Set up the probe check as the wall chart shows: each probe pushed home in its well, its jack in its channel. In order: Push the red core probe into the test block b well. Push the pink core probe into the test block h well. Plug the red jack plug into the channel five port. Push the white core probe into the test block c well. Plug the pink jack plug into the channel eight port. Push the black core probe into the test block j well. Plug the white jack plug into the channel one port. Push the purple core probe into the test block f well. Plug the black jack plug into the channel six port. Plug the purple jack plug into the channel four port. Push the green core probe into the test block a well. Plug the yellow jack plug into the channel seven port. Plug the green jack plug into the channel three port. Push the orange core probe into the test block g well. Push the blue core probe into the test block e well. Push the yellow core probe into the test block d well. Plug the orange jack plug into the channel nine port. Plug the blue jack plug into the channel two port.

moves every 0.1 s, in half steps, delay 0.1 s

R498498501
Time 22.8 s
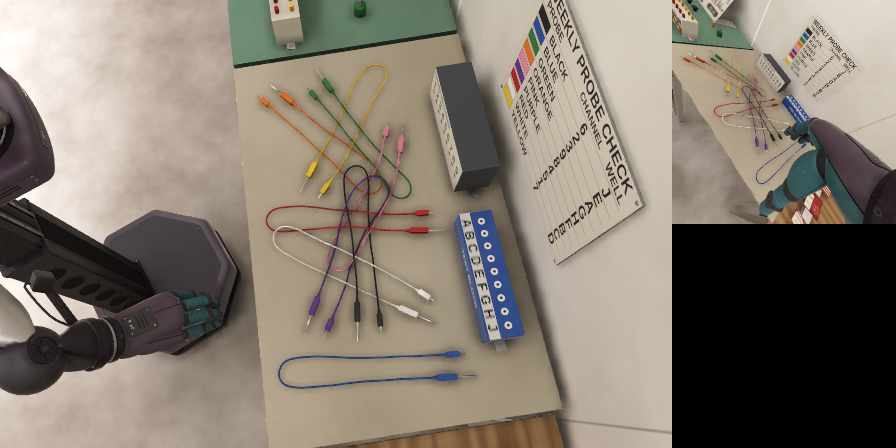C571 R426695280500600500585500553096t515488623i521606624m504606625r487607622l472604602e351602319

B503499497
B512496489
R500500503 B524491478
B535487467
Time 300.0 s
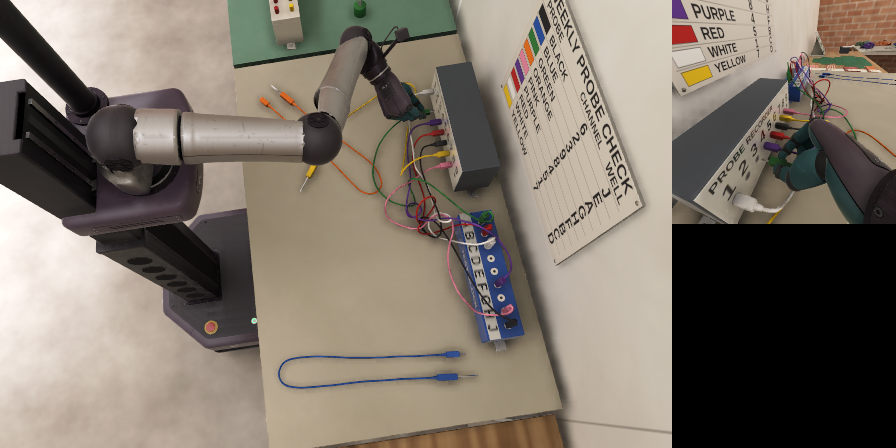C571 R538777421564577504515493401001t515536624i516558625m507545563r490543556l478542551e478710366

R499500498
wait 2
R500498500500500497500
R503500500503500490500
R508500501501500489500
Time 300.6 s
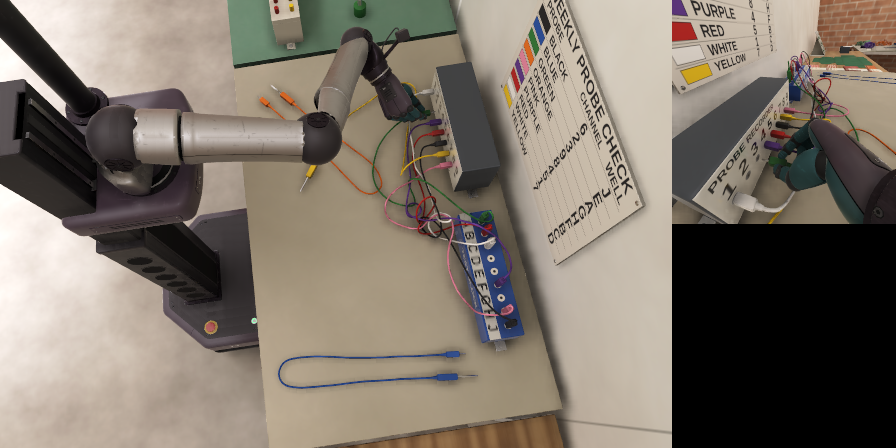C571 R538778421564576504515493401001t515536624i516558625m507545563r490543556l478542551e478710367

R510502500
R510502500
R508500501
R510498503502500499500
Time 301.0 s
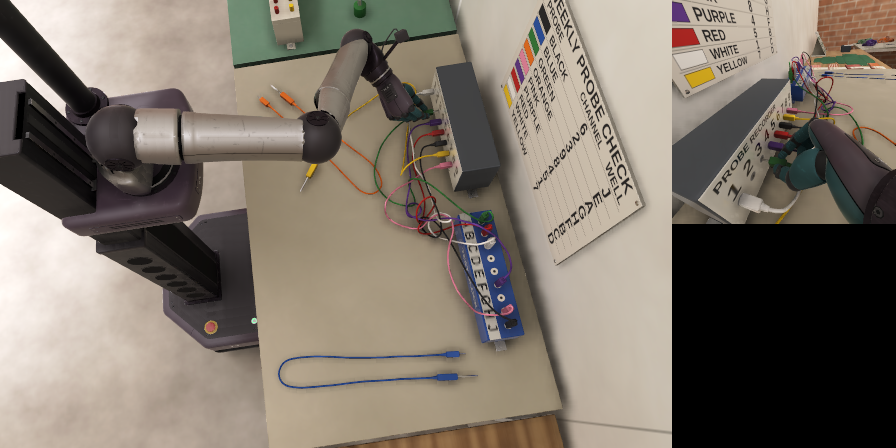C571 R540778421568573505515493401001t515536624i516558625m507545563r490543556l478542551e477711368

R508498504
hold
hold
hold
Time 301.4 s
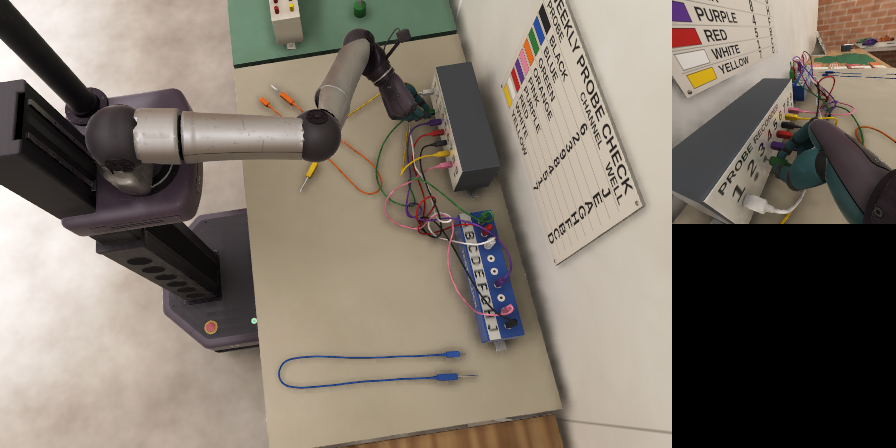C571 R541778422568573505514493401001t515536624i516558625m507545563r490543556l478542551e477711369

R506498505t503523491i504478490
R509498508t505534483i507467482m500500501r500500501
R513498510t505537481i507465480
R513498510i507464479
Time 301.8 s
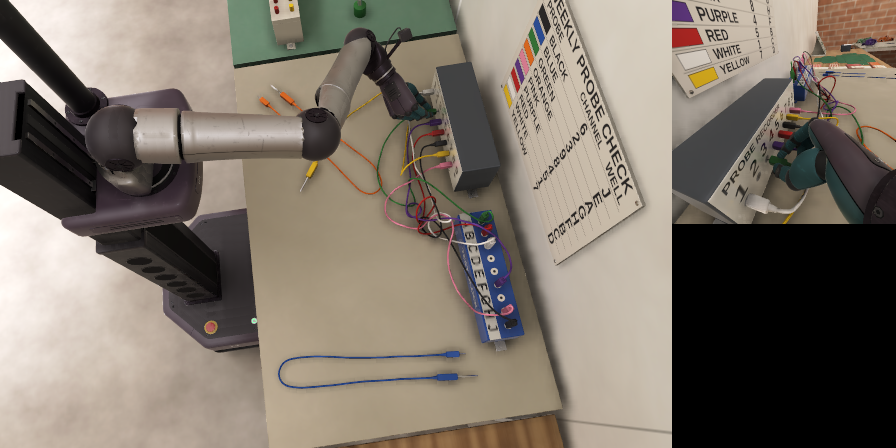C571 R542778422568573504514493401000t516537624i516558625m507545563r490543556l478542551e477711369

R515498509r500500499
R517500509t506535481m500500499
R519500508
R519500508
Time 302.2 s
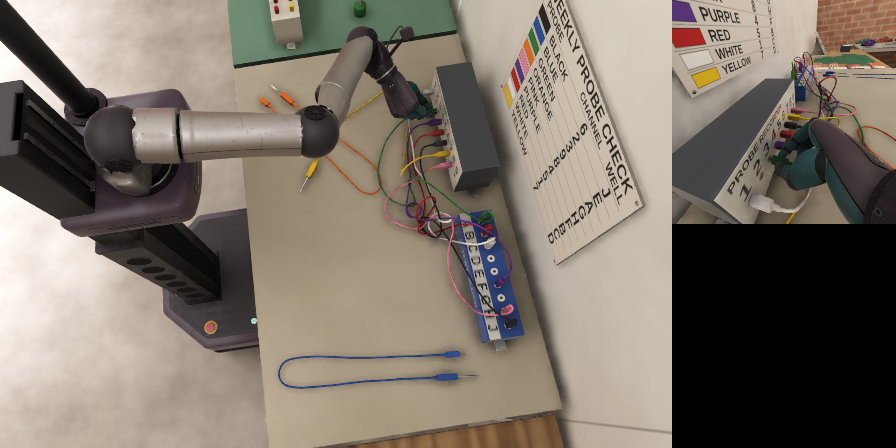C571 R543778423568573504514493401000t514539623i515560626m507545563r490543556l478542551e477711371

hold
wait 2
R505498504t503517493i504478492
R504498502t501500500i500499500
R500498500t500498500i500502500
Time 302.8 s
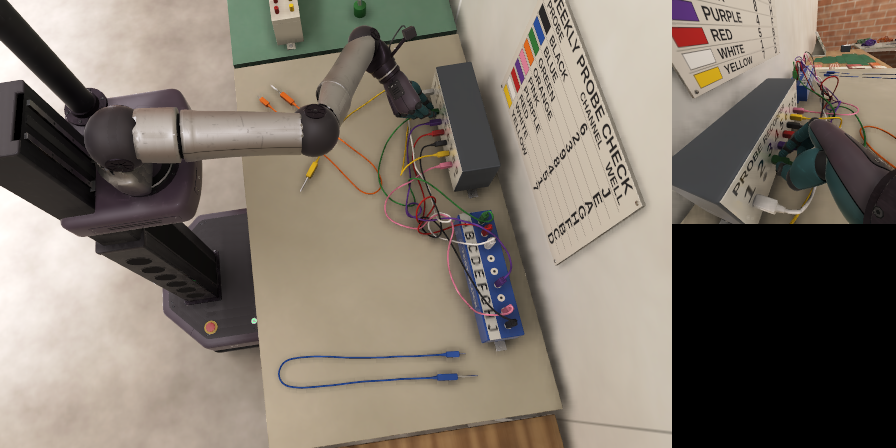C571 R544778423568573504514493401000t513540623i515561626m507545562r490543556l478542551e477711371

R499498498t501496500i500503500
R495498496t501492500i500503499m500500502r500499502l500499501
R492496496500500500500t501492501m500497504r500496504l501497503
R492492496i500500499m499500505r500499505l500499504
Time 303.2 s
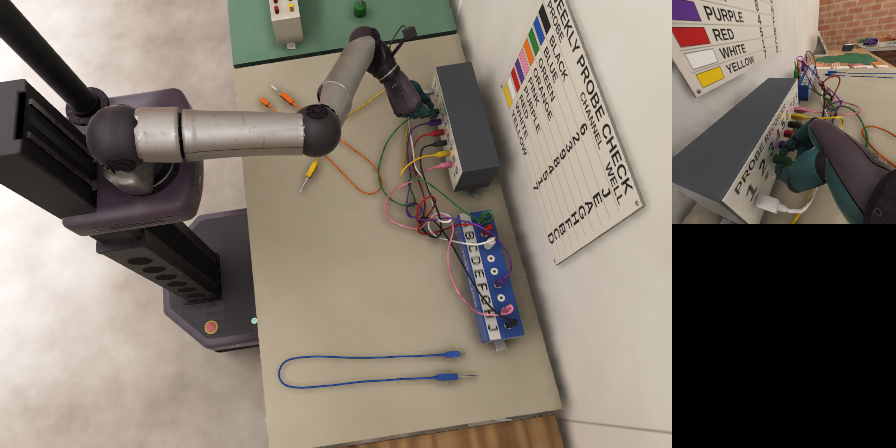C571 R544778424568573505515493401007t514534623i515566626m507545563r490542557l478541551e477711371

R489488496t501498501i500498500m499498505r500499503l500499503
R479476496t501499501m499500507r500501505l500500506
R468464495m500500505
R451450495500494500500m500501504
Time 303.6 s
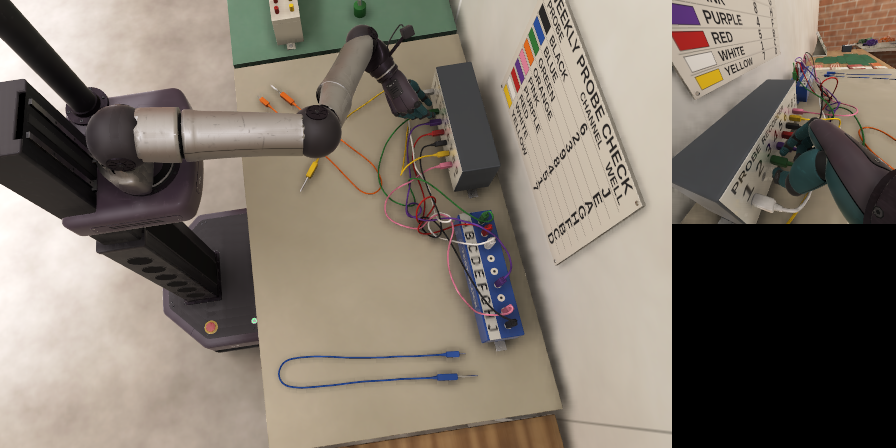C571 R542775423568573505514493401009t514530624i515565626m506543571r490541563l478539557e478709369

R436440496500484500500r500500502e508468448
R425434498501468502500m500500502
R413430499501450502500r500499501
R406432500501434502500r500499501
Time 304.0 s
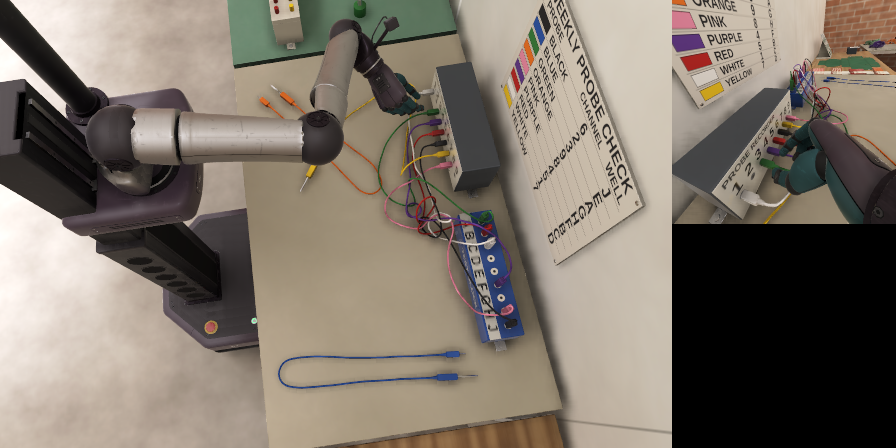C571 R533767423567573510522493403009t515530625i515565626m506543573r490541565l478540559e479705362

R402438500501422502500
R401448503502416503500e482432382
R401456503501414504500e473436387
R401468506500414503500e467440389
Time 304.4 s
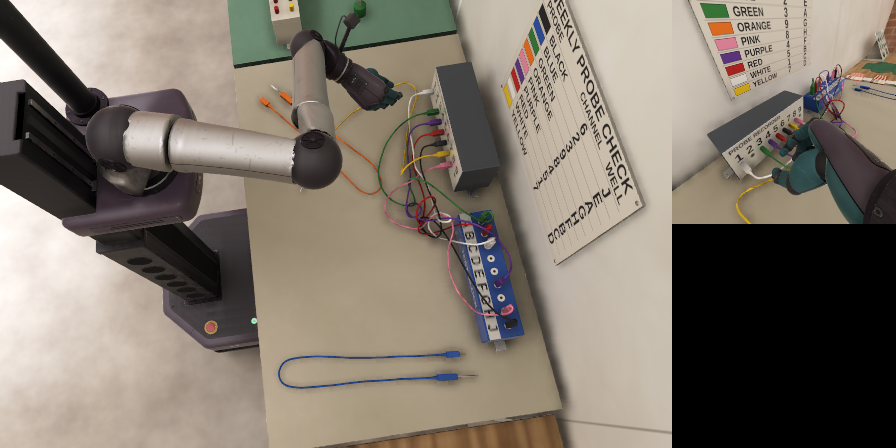C571 R515756425554574541564495424009t515530625i515564626m506543574r490540566l478540559e477690340

R402476508500412503500e458440391
R401488509500412503500e453448397
R401496509500412503500e450450402
R402504510500412503500e449458415
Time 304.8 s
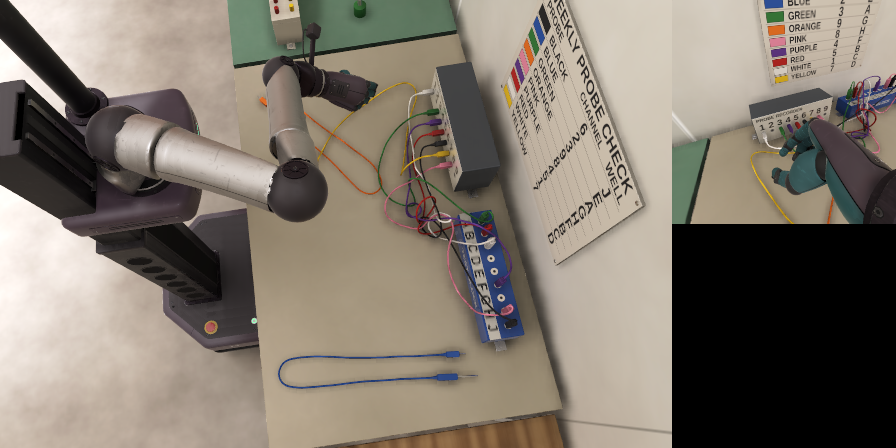C571 R501752427531575559591495458009t515530625i515564626m506543574r490540566l478540559e472683327

R403514512498412504500e453466423
R404528514498410504500
R405540515498410504500
R407558517498412501500
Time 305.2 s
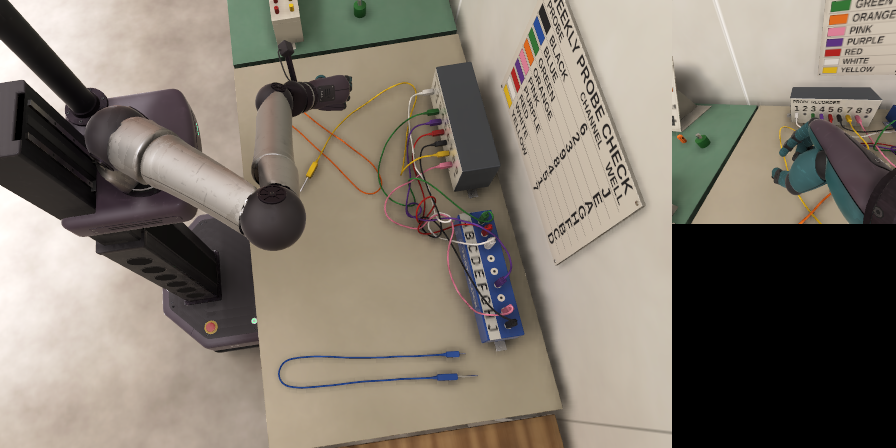C571 R483754430497576565600497507009t515530625i515564626m506543574r490540566l478540559e464677314

R409572517498414501500
R414584516498420501500
R427586514497430502500
R445582510498448501500
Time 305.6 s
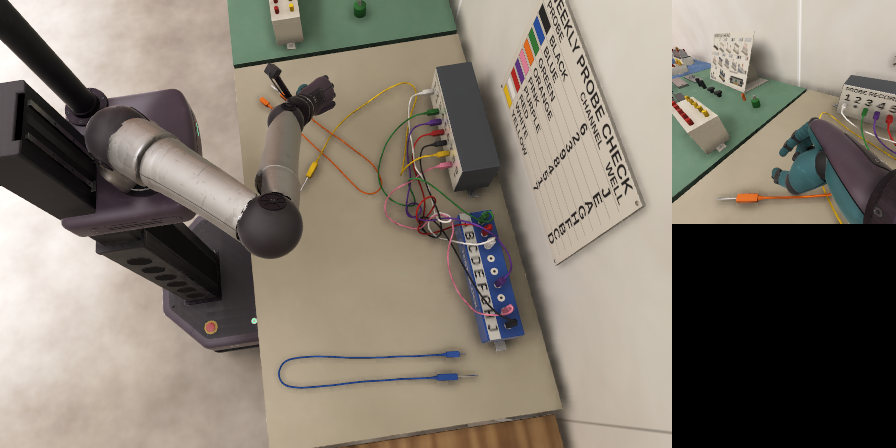C571 R465767432463576553581498558009t515530625i515564626m506543574r490540566l478540559e466682314

R465572507498466501500
R481554502
R491536502
hold
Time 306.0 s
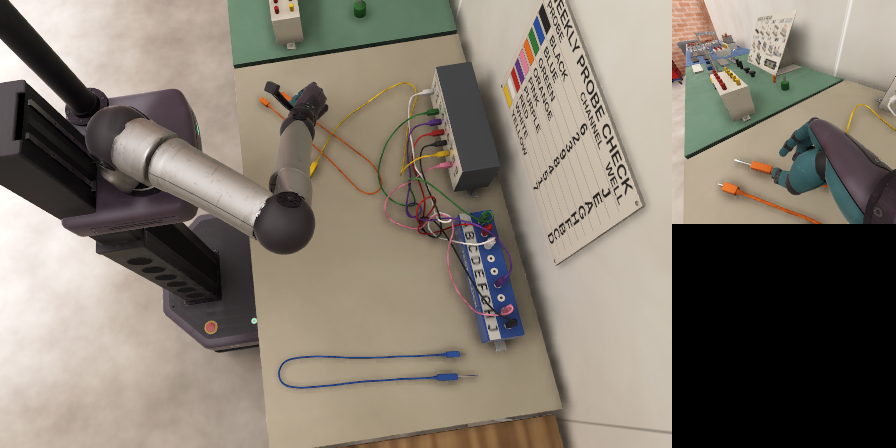C571 R459778433453576545569500573009t515530625i515564626m506543574r490540566l478540559e468690317

R497508500
hold
hold
hold
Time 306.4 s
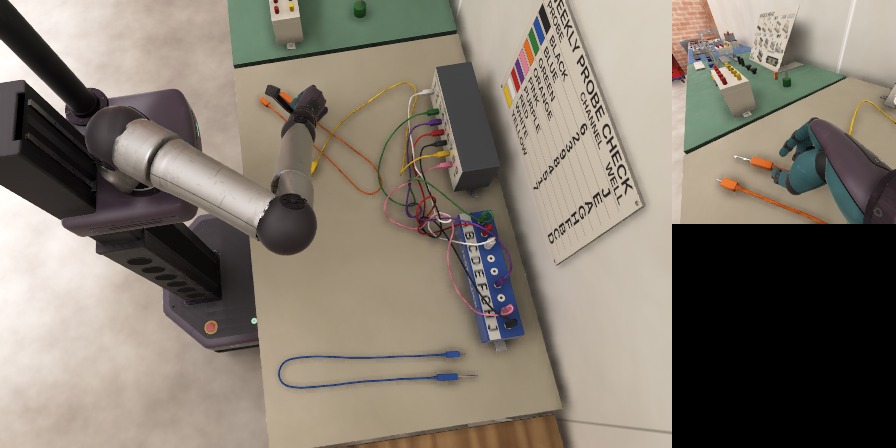C571 R458780433453576544568500573009t515530625i515564626m506543574r490540566l478540559e468691317

R495504506t500498500i500502500
R488510514
R480520526
R473526531
R475532527
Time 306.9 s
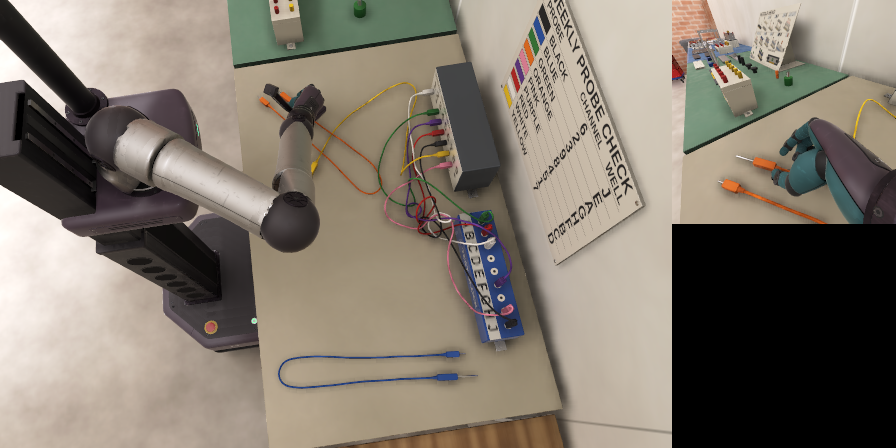C571 R456782436453576544569500573012t515528625i515566626m506543574r490540566l478540559e469693319

R483534518499500498500
R490528510
R494522505
hold
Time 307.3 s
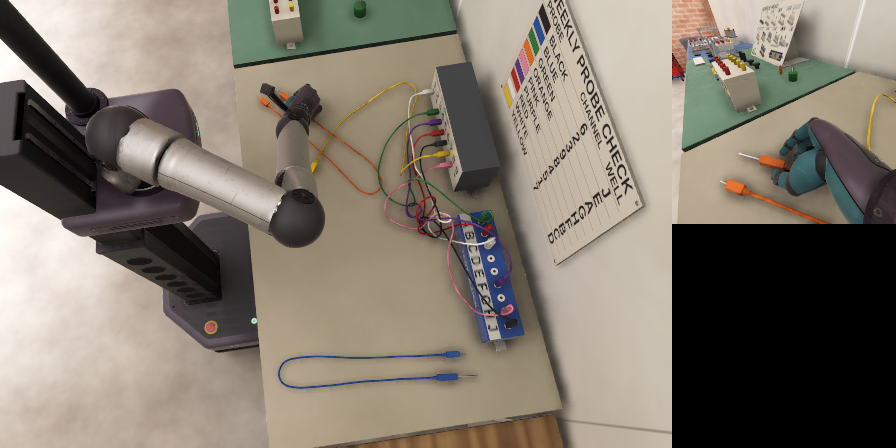C571 R454788439453577544568500573012t515528625i515566626m506543574r490540566l478540559e471700323

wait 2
Rt500499500
R499500498
hold
Rt500505500i500494500
R497498500
Ri500493500
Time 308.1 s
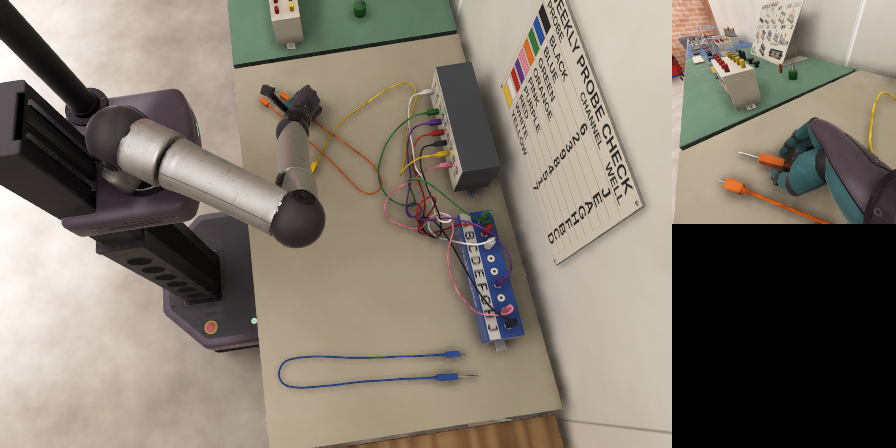C571 R454789439454577544568500573011t515528625i515565626m506543574r490540566l478540559e471701323

Rt500505500i501493500
R499498498t500505500i501494500
R499498498t500504499i501494498
Rt501514495i502485494m500500498r500500498l501500498
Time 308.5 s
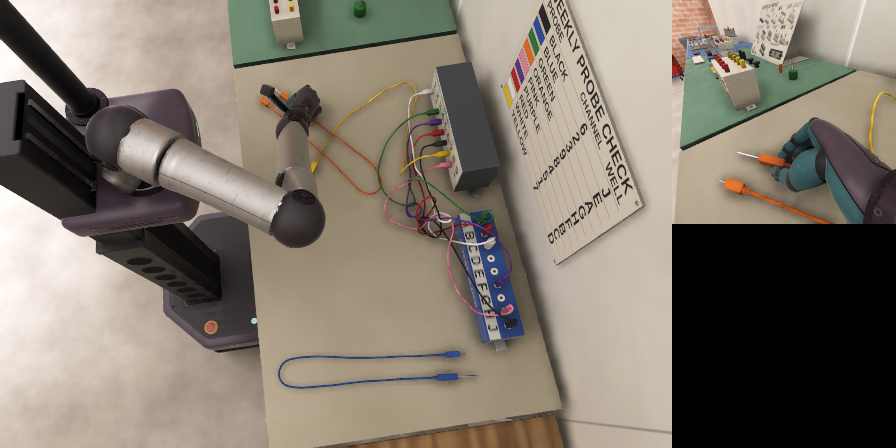C571 R454789439454577544568500573003t515533625i516559627m506543574r490540566l478540559e471701323

Rt502523490i504477489m500500497r500500497
Rt503526489i505476488m500500497l501500497
Rt503526489i505475488m500500497r500500497
Rm500500497r500500497l500500498
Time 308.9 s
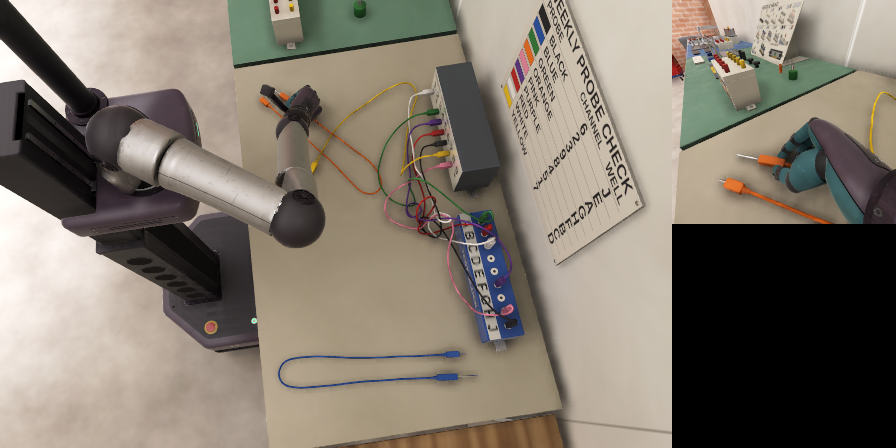C571 R454789439454577544568500573001t515534624i517557625m506543572r490540564l479540557e471701323

Rt503525490m500500497r500500497l500500498
Rm500500497r500500497l500501498
R499490498
R499478498m500500497r500501497l500501498
R499460493499500498500
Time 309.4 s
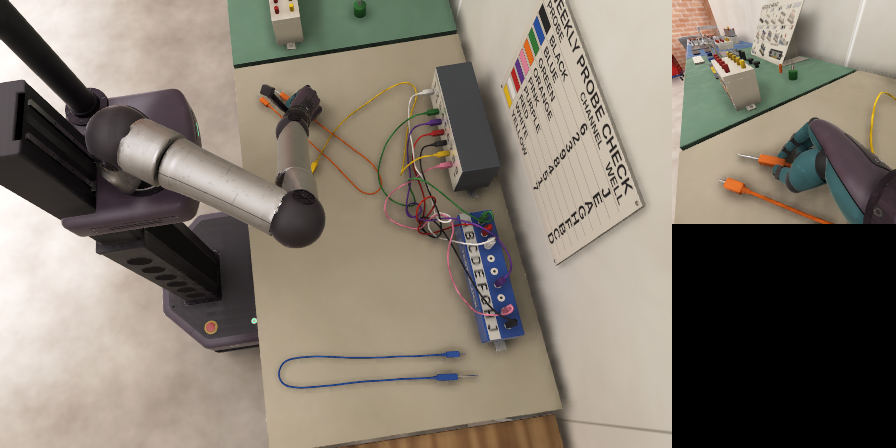C571 R454788439454577544568500573001t515534624i516557625m506544567r490540559l479540554e471701323

R504444482496502495500m500500497l500501498
R510432457489504489500m500500497r499501499l500501498
R519426430481508482500
R526426399473510475500e458332482
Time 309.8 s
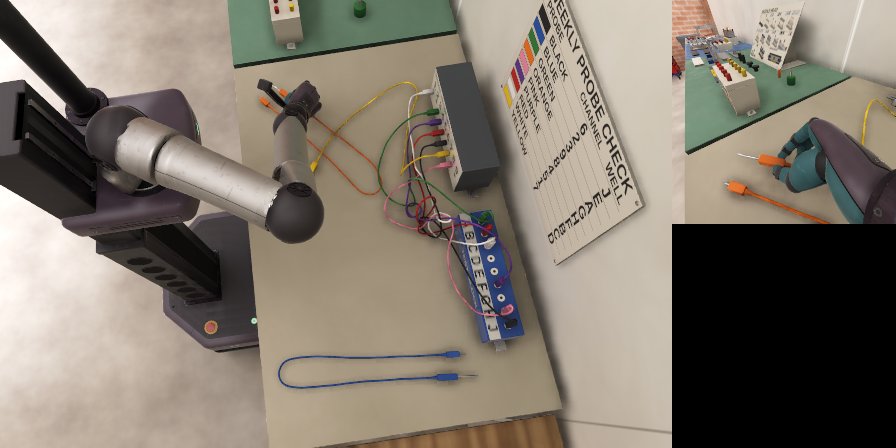C571 R455779435457580542569500572001t515534624i516557625m507544564r490541557l478542551e470683322

R530430378468512469500i505475489m500501499r500501499
R533434366464514467500
R533436360461514467500
R536438361460516468500
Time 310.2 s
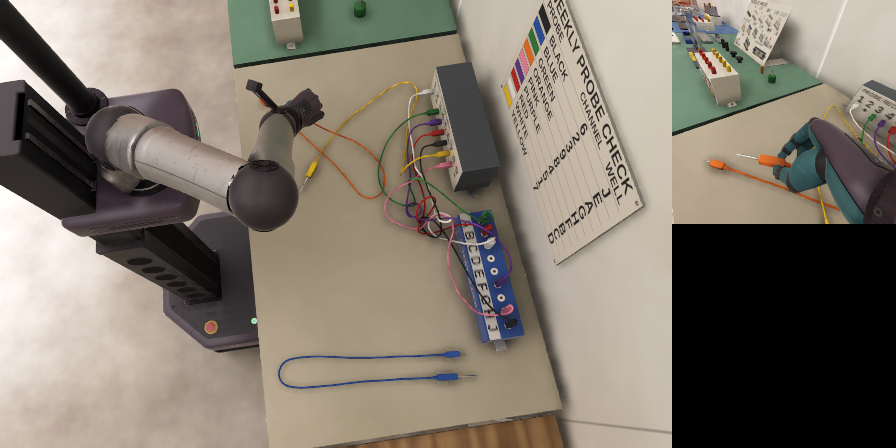C571 R461768415475592529575500567002t515534624i516557626m507545562r490542556l478542551e458654319

R539440361460516468500
R547444362460516471500
R553450363462514474500
R560454365463514475500
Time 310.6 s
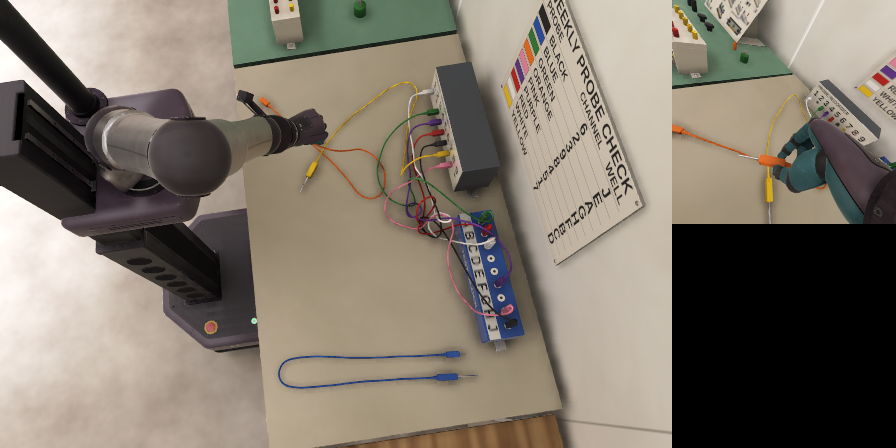C571 R469758391494600508581500559002t515534624i516557626m507545562r490542556l478542551e439630324

R565458366464514477500
R568462366466514479500
R569462368466514479500e450462526
R569464368467514480500
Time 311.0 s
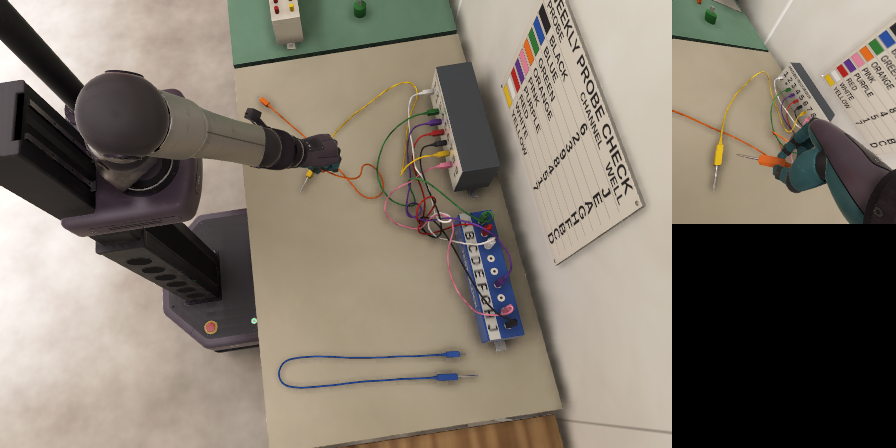C571 R481752367507599488585500553002t515534624i516557626m507545562r490542556l478542551e428620329

R569464368465514481500
R571464366465514481500
R571464369464512483500t504525490r500501499
R578466376464512483500
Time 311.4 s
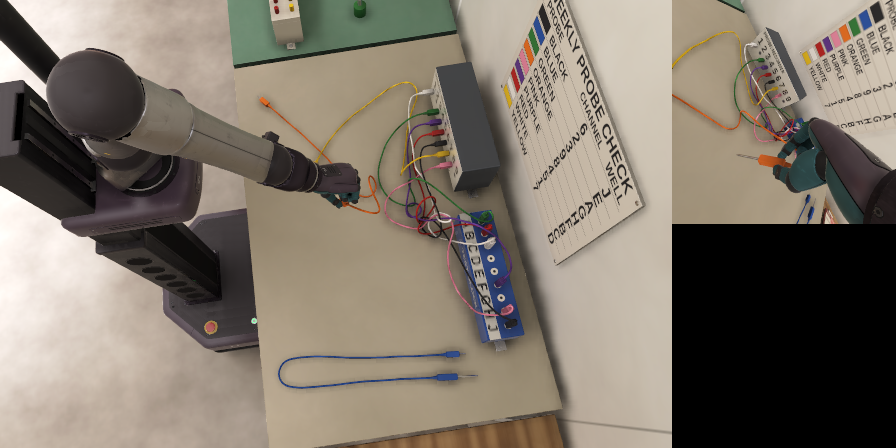C571 R492747347515594471589500546002t515534624i516557626m507545562r490542556l478542551e425618332

R589468386467512483500
R605470403469514486500
R621474418473514488500
R635476433475514491500e578532546
